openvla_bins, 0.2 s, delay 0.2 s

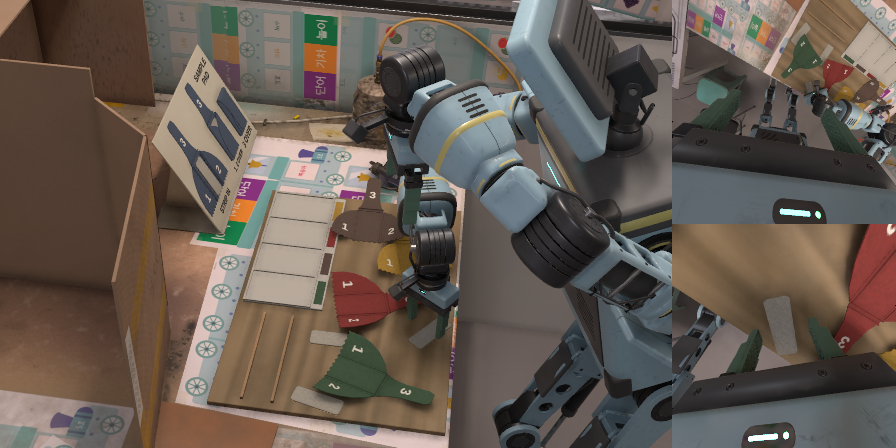R 185 203 1984, -2 76 65, -72 -46 52, 64. L 100 -50 1481, -3 76 65, -16 -65 74, 110. Base. Camera 2251, 3 -76 -65

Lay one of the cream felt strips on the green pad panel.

128 128 128 128 128 129 148 128 128 128 128 128 128 255 128 128 128
